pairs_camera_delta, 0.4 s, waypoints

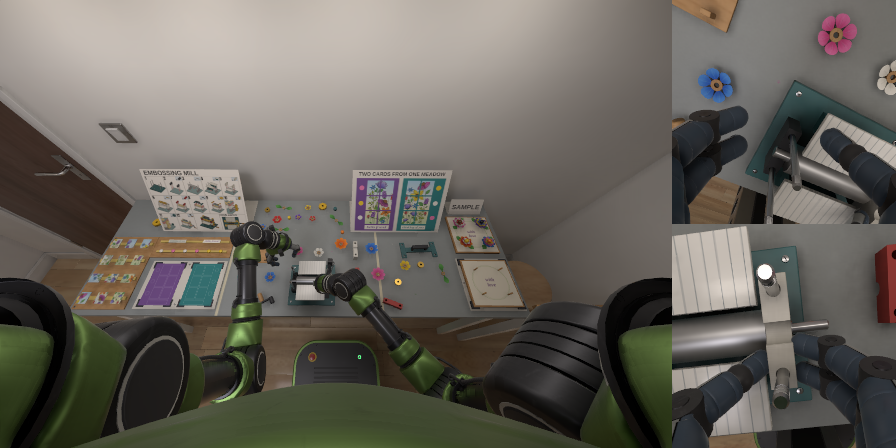R -27 231 865, 2 26 97, 100 2 -2, 13, tips 0 -16 145, 12 13 146, -12 14 146. L -199 132 873, 0 53 85, 93 -31 20, 52, tips 0 35 145, 12 -34 147, -12 -34 146. Base. Head 0 57. Camera 938, 0 -54 -84

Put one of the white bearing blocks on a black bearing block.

R: position x=+1 y=+1 z=+1 rotation rx=-0.1 ry=+0.1 rz=-0.1 grip=+6 thumb thumb_x=+0 thumb_y=-4 thumb_z=+0 index index_x=+0 index_y=+3 index_z=+0 middle middle_x=+0 middle_y=+3 middle_z=+0 | L: position x=+0 y=+0 z=+0 thumb thumb_x=+0 thumb_y=+1 thumb_z=+0 index index_x=+0 index_y=+0 index_z=+0 middle middle_x=+0 middle_y=+0 middle_z=+0 | base forward=+0 left=+0 turn_left=+0.0
